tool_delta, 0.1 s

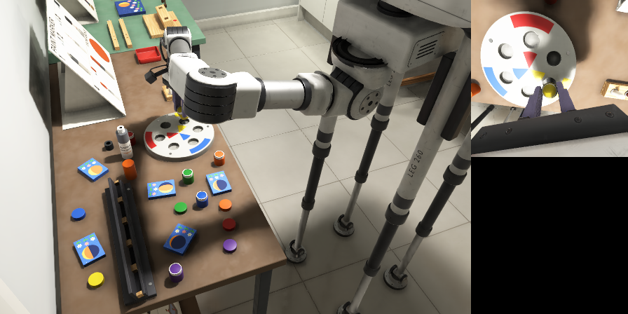R -158 711 933, -4 100 -3, -67 -1 74, 29. Base. Camera 1534, 0 70 72, 100 -1 0

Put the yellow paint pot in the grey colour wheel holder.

R497500500501520500491 B500500500
